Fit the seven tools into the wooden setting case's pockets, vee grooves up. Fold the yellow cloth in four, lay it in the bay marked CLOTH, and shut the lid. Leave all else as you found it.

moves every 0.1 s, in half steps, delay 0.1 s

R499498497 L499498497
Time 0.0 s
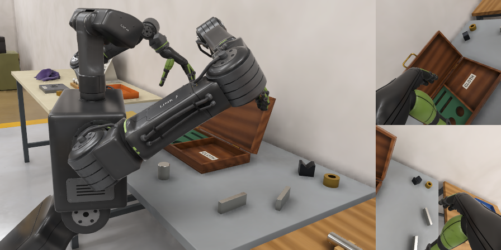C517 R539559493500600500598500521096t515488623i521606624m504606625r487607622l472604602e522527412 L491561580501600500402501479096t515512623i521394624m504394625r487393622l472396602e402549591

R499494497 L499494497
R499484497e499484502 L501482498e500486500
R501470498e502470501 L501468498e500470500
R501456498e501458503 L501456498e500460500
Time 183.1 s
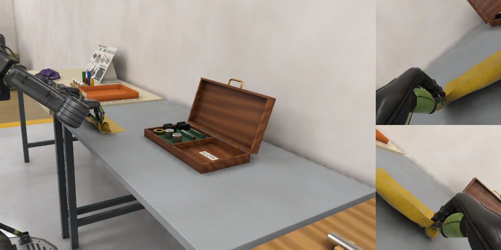C517 R402616630534589530567454559000t513542625i523551626m502549626r488547621l472549609e406581534 L367615682538589525426546451000t516459625i522446626m505449625r488453622l472451609e272575707

R475524483504504496500e488518496 L476532481504500496500
R478524485 L478532482
R480522486502502496500 L480528486502500496500
R484516488502502496500t508543474l500501500 L486520488502500496500t505458474m500511494
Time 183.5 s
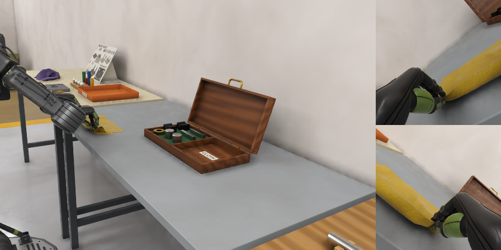C517 R397622627538587531567451556000t513542625i523551626m502549626r488547621l472549609e402586533 L362623678541587527427549452000t516459625i522446627m505449625r488453622l472451609e267579704

R490508493t506531484i497483492m503494495r499505501l499505501 L492510494t503470484i498517492m500504497r499494500l499495501
Rt503504496i498502498m502508499r499513502l498514501 Lt500496496i499499498m499491500r499487500l499486501
Rt502484500i499516500m501516500r500519500l500519500 Lt499516500i498485500m500484500r499479500l500479501
R501498498t503480500i500518499m501514499r500515500 Lt499521501i496484500m500482501r500483500l501485500
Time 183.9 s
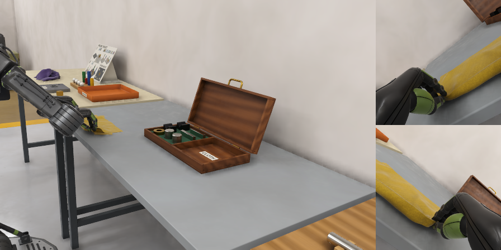C517 R395624626539587532567450555000t512542624i521555626m503554625r487555623l471557610e401587533 L361624678542587527428550452000t515456623i524445626m504445624r487445622l471442610e267580703

Rt503478501i500517499m501517500r501508499 Lt500521502i497485500m500487501r501489500
Rt500491500i500507500m501508500r500506500l501506500 Lt500509500i499494499m500495500l501496499
Rt500499500i500501500m500503500 Lt500502500i500499500
Ri500498500 Lm500501500
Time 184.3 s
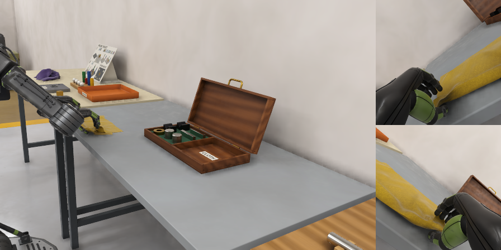C517 R396624626539587532567450555034t515522624i521572625m504571625r488568622l472571610e401587532 L361624678542587527428550452032t515476624i521430625m504430625r488430622l472430610e267580703

Ri500498500m500499500 Li500501500
R499496497 L499496497
R494486495 L496488496t500499500
R490474493 L490476493
R490464493498502504500 L488464492499500502500
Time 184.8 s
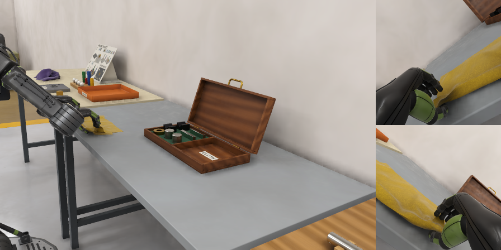C517 R395623626539587532567450555031t515524624i521570625m504570625r487570622l472572610e401587532 L361623677542587527428550452031t515476624i521431625m504431625r488430622l472428609e267580703

R494456495496506507500e509490518 L492456494497500505500
R500450500492512512500e514486534 L502450501492500512500
R506450505488514514500 L507448504490500515500
R506460505490510511500 L507456504491500513500
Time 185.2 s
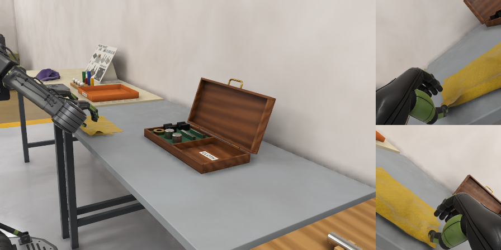C517 R394614625536589527572455553031t515524624i521570625m504570625r487570622l472572610e403585536 L360615677538589525426545451030t515476624i521431625m504431625r488430622l472428609e267576705

R504474502495506506500 L504472502494500508500
R501486498496504503500 L500484500498500504500
R499494497 L499494497
hold
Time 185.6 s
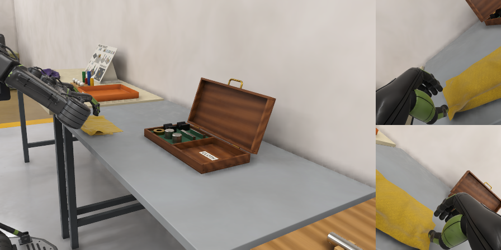C517 R395608626531593520577463552031t515524624i521570625m504570625r487570622l472572610e405584541 L360609677531593521423538449030t515475624i521431625m504431625r488430622l472428609e269573707

hold
hold
hold
R499496502499494502500t500495500i500505500m500505500r500505500l500505500 L500496496499506502500t500505500i500495500m500495500r500495500l500495500
R501494507499486502500 L503494495498516504500
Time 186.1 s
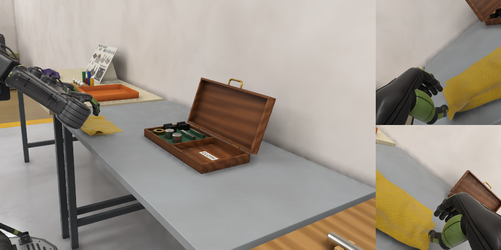C517 R395608626531593520577463552031t515524624i521570625m504570625r487570622l472572610e405583541 L361609677531593520422537449030t515476624i521431625m504430625r488430622l472428609e269572707

R506492514496476503500 L506490492499526506500e483466512
R511492519493470505500 L509490491498532508500e482458513
R510490521493466505500 L510490489498536508500
R509490522493466505500 L510490489498538508500
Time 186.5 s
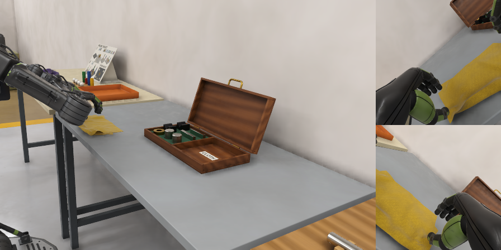C517 R396607629526594522569466564040t515519624i521574625m504575625r487574622l472577610e407579538 L362607676530594515413534463039t515480624i521426625m504426625r488425622l472424609e267567709

R509490522493466505500 L508488488498538508500
R509488522493464505500e518458487 L510488489498536508500
R510490521493464505500e516458490 L510490489498536508500
R510490521493466505500e513462495 L510490489496536507500
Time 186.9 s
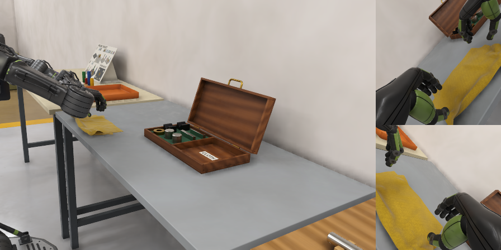C517 R398606634516596521550473582040t515519624i521574625m504575625r487575622l472577610e411571534 L364606674527596506404527488040t515480624i521426625m504426625r488425622l472423609e264560711

R507490521495466506500e512464499 L510488489496538507500
R507490521495466506500 L510488489498538508500
R509490522494466504500 L511488487500536509500
R508488524493466501500 L511490487501536507500
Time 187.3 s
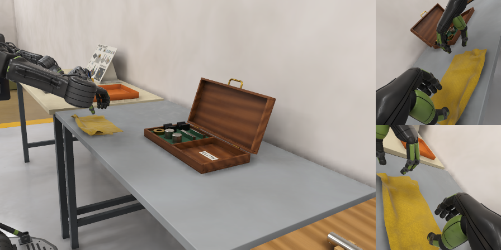C517 R400604640506598519526480595040t515519624i521574625m504575625r487575622l472577610e414561535 L366604671520598497404520518040t515480624i521426625m504426625r488425622l472423609e267553713

R506490523491466500500 L511490487503538508500
R506490523491466500500 L511490487505538507500
R507490521492464498500 L510490485505538507500
R507488521492464498500 L509490487505536507500
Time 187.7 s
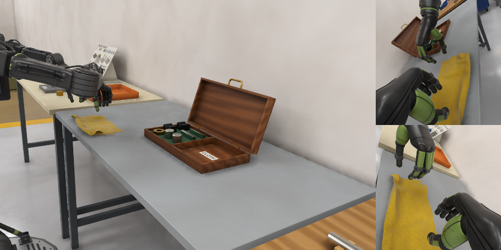C517 R401602645502599514504486599040t515519624i521574625m504575625r487575622l472577610e416556540 L369602669514599495410515541040t515480624i521426625m504426625r488425622l472423609e272551713

R506490523492466498500 L509488487505536507500
R506490523492466498500 L510488485505538507500
R505490522492464498500 L512490486505538507500
R505490522492464498500 L511490487505536507500
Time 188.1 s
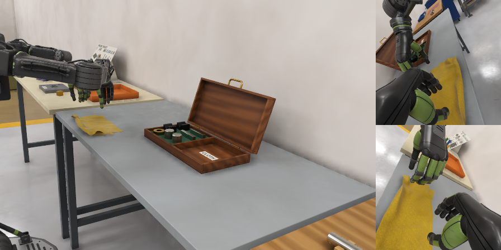C517 R403600650500600508478492597040t515519624i521574625m504575625r487575622l472577610e416552548 L371601666507600496424508565040t515480624i521426625m504426625r488425622l472423609e281551714

R505490521492468498500 L509490487504536506500e548492497
R505490518492472498500e490492551 L508490488504532506500e547492496
R503492513494478499500e491494540 L505492489504524504500
R501494507498486499500e494496526 L504494493504514502500
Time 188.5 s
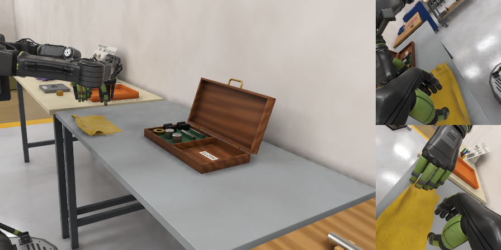C517 R405598655500600501453499588040t515519624i521574625m504575625r487575622l472577610e414551561 L373599664501600499445501584040t515480624i521426625m504426625r488425622l472423609e292550712

R499498502500494500500 L500498496502506501500
L500498496500502500500
L499498497
hold
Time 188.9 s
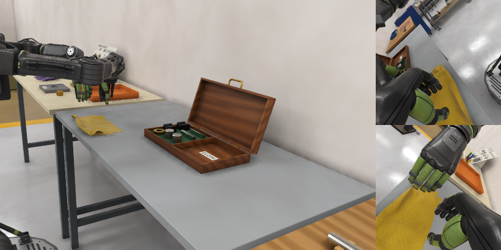C517 R405598656500600500449499586040t515519624i521574625m504575625r487575622l472577610e414551562 L373599663500600500450500586040t515480624i521426625m504426625r488425622l472423609e294550712

hold
hold
R496514503 L503514490
R492532507 L510532480
R486558515500502500500 L516556468500502500500
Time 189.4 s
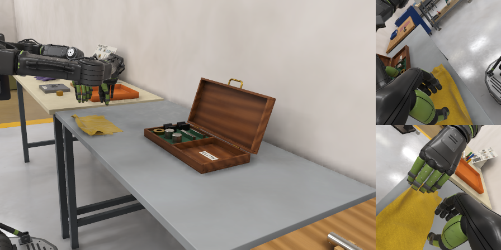C517 R405601657500600500449500586040t515519624i521574625m504575625r487575622l472577610e414552562 L374601662500600500449500586040t515480624i521426625m504426625r488425622l472423609e294550712

R482574522 L521572461
R479580523500502500500 L520576459500502500500
R480570522501502498500 L519570462500502500500
R487556513501502498500e486524520 L512558472
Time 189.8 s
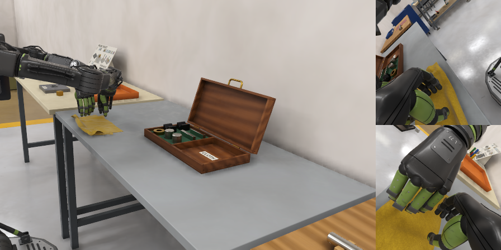C517 R402616662499600500451500587040t515519624i521574625m504575625r487575622l472577610e411560567 L378616655500600499451500587040t515480624i521426625m504426625r488425622l472423609e301558709

R494542504 L505544485e516518490
R498528499 L502530492
R499518497 L502520496
R499512497 L498516499
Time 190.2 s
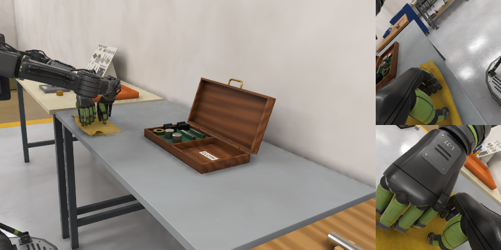C517 R400625664500600500451500587040t515519624i521574625m504575625r487575622l472577610e409564570 L380625652500600499451500587040t515480624i521426625m504426625r488425622l472423609e304562707

R499510497 L498510499
L498504499
R499504497t500501500
Rm500500501
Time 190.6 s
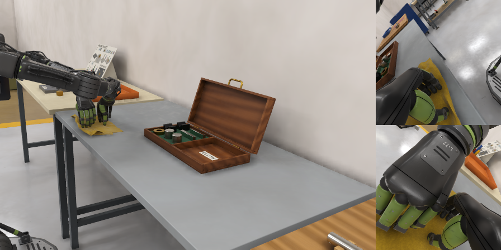C517 R400626664500600501451500587040t515519624i521574625m504574625r487575622l472577610e408565570 L380627652500600499451501587040t515480624i521426625m504426625r488425622l472423609e304564706

hold
Lt500501500
hold
Rt500506500i500495500m500495500r500494500l500497500 L498504499t500495500i500505500m500505500r500506500l500504500
Rt500505500
Rt500505500i500495500m500495500r500494500l500497500 Li500505500r500506500l500505500
Rt500505500i500495500m500495500r500494500l500496500 Lt500496500i500505500m500505500r500506500l500505500
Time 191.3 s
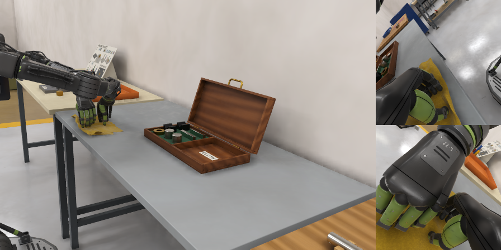C517 R400626664500600501451500587033t515522624i521570625m504570625r487569622l472575610e408565571 L380627652500600499451501587033t515478624i521430625m504430625r488430622l472427609e304564706

Ri500495500m500496500r500494500 Lt500496500i500505500m500505500r500506500l500505500
Rt500505500i500495500m500496500r500494500l500496500 Lt500496500i500505500r500506500l500505500
Rt500505500i500495500m500496500r500494499l500495500 Lt500495500i500505500m500505500r500506500l500506500
Rt500505500i500495500m500496500r500494499l500494500 Lt500495500i500505500m500505500r500506500l500506500
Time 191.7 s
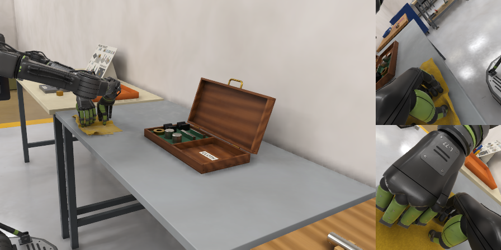C517 R401626664500600500451500587024t515525625i521565625m504565625r487562622l472570610e408565571 L380627652500600499451501587025t515475624i521435625m504435625r488437622l472433609e304564706

Rt500505500i500495500m500496500r500494500l500494500 Lt500495500i500505500m500505500r500506500l500506500
Rt500506500i500495500m500496500r500495500l500494500 Lt500495500i500506500m500505500r500506499l500506500
Rt500506500i500494500m500496501r500495500l500494499 Lt500494500i500506500m500505500r500506499l500506500
Rt500506500i500494500m500496501r500495500l501493500 Lt501494500i500506500m500505500r500506500l501506500
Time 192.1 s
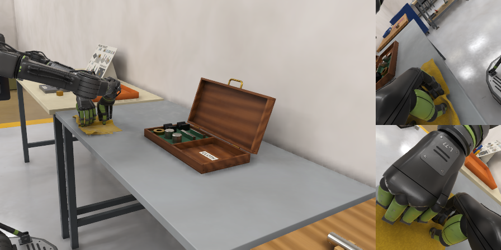C517 R401626664500600500451500587014t515531625i521559626m504560625r487555622l472563610e408565571 L380627652500600499451501587015t514470625i521441626m504440625r488445622l472441609e304564706

Rt500506500i500494500m500495500r500495500l501494500 Lt501494500i500506500m500505500l501506500
Rt500507500i500493500m500494500r500495500l500495500 Lt501493500i500507500m500505500r500505500l500506500
Rt500508499i500493499m500494500r500495500l500494500 Lt500492500i500507499m500505500r500504500l500506500
Rt500503499i500492498m500495500l500494500 L496506498502502501500t500493499i500508498m500506500
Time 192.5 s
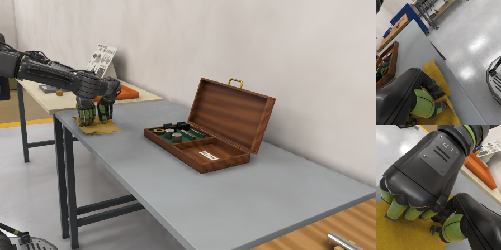C517 R401626664500600501451500587004t515534626i521554627m504554626r487549622l472555609e408565571 L380627652500600499451501587006t515467626i521446626m504446626r487451622l472448610e304564706

Rm500494500l500494500 Lt500497498m500506499
Rt501513496i499493497m500497498 Lt501495498i500503499m500504499
Rt503530489i498486494m500494496 Lt502477492i499510496m500504497
Rt505544478i497478489m501491493 Lt504462484i498517492m501507495
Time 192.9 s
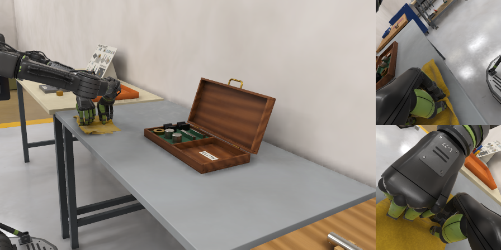C517 R400626664500600501451500587001t515534625i521551626m504550626r487547622l472549610e408565571 L380627652500600500452500587001t515467625i521451625m504450626r488453622l472451610e305564706

Rt506546474i498475487m501488493 Lt507452474i497523488m501510494
Lm501511494
Lt507454474
R499500497 L497500496
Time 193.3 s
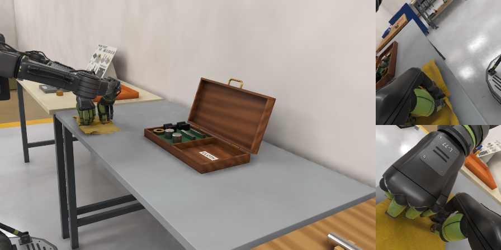C517 R401626664500600500451500587000t515537625i521551626m505552626r487547622l472549609e408565571 L380627652500600500451500587000t514463625i521450626m506449625r488452622l472451610e304564706

R499492497 L497490496i497525487
R499474497 L497472496
R499454497 L498452499
R499434497 L496436498
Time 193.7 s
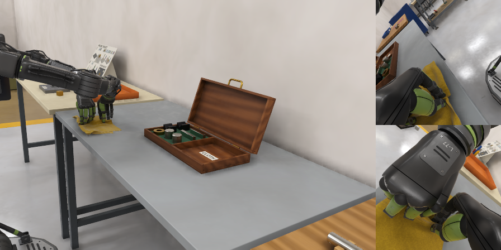C517 R401622664500600500451500587000t515537625i521551626m505553626r487547622l472549609e409563570 L380622652500600500452500588000t515463625i522449626m507448626r487452622l472451610e304561707

R499426497 L497430496
R499440497 L499440497
R499460497e505476503 L499460497e503478504
R501478498 L499480497
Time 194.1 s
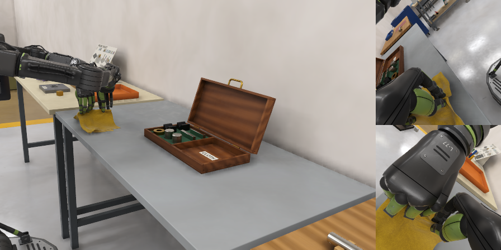C517 R400609664500600500451500587000t515537625i521551626m505553626r487547622l472549609e411557569 L380610652500600500452500587000t515463625i522449626m507448626r487452622l472451610e304556708

L499492497
R499498497
hold
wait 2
R499482497 L499482497
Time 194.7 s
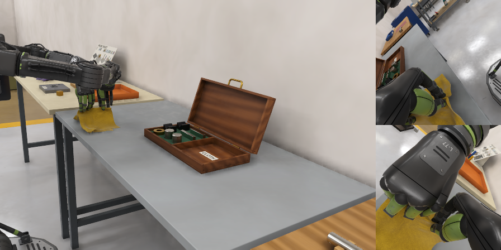C517 R400608664500600500451500587000t515537625i521551626m505553626r487547622l472549609e411556569 L380609652500600500452500588000t515463625i522449626m507448626r487452622l472451610e304555708

R499462497 L499462497
R501440498 L498440499
R499426497 L498428499
R498418499 L499420497
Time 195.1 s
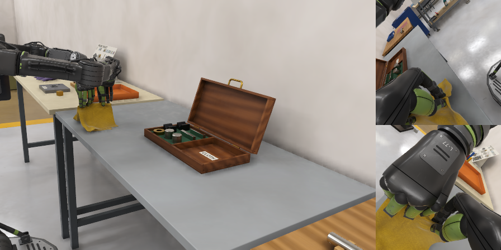C517 R401599664500600500451500587000t515537625i521551626m505553626r487547622l472549609e412551569 L380600652500600500452500587000t515463625i522449626m507448626r487452622l472451610e304550709

R504418497e502456505 L504420497e508460502
R521424497500504500500e502454501 L519422498500504500500
R543428495500510500500e502462501 L538428501499510502500
R564440492500516500500 L559440503499516502500
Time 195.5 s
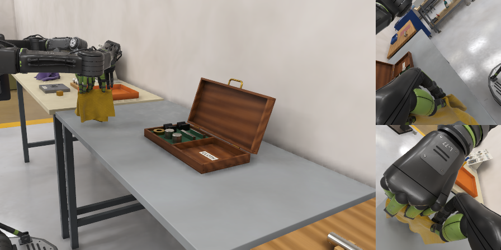C517 R402585663500600500452500588000t515537625i521551626m505553626r487547622l472549609e413543569 L381585652500600500452500588000t515463625i522449626m507448626r487452622l472451610e306544709

R577450489500518500500 L572450504500518500500
R577456489500518500500 L570458503501516498500
R567460491500516500500t506545474i497474487 L561462503501514498500
R546470494500512500500 L542470501500512500500
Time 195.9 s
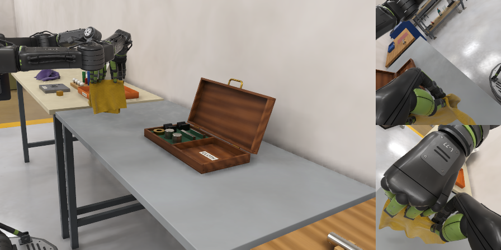C517 R418573662500600500464500593000t515537625i521551626m505553626r487547622l472549609e413538568 L396574653500600499463501593000t515463625i522449626m507448626r487452622l472451610e321540702

R524482496 L524480501500508500500
R510490498499502497500m500486493 L509490500
Rt506546474
hold
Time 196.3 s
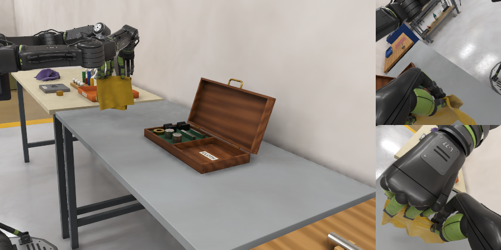C517 R425569661500600500469500595000t515537625i522551626m506553626r487547622l472549609e413536569 L402570653499600499470501595000t515463625i522449626m507448626r487452622l472451610e328538696

R496500498500500500500m499485492 L497500501
hold
Ri496474486
hold
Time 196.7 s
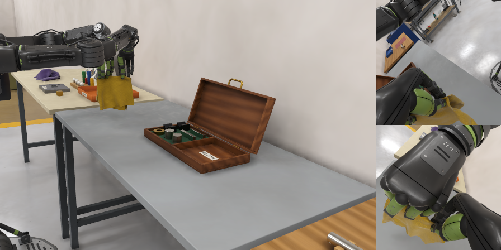C517 R425569661500600500469500595000t515537625i522551626m504553626r487547622l472549609e413536569 L402570654500600499469501595000t515463625i522449626m507448626r487452622l472451610e328538696

B500498500
Ri496473486 B501494502
B503488503
B504482505
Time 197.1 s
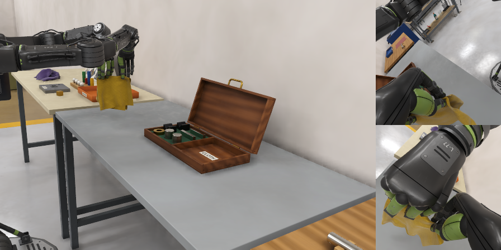C517 R425569661500600500469500595000t516538625i522552626m503552626r487547622l472549609e413536568 L402570654500600499469501595000t515463625i522449626m507448626r487452622l472451610e328538696

B505475507
B506469508
R500496496 B507464509
B509459511
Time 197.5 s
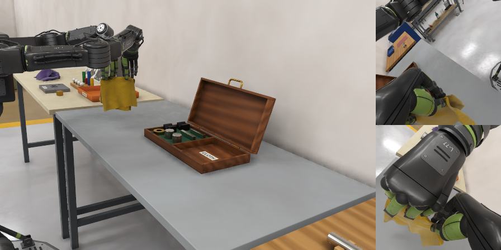C517 R431569656500600500467500594000t516538625i522552626m503552626r487547622l472549609e421536563 L409570648500600499467501594000t515463625i522449626m507448626r487452622l472451610e334538689

B510454513
B511449514
B511446515
B512442516
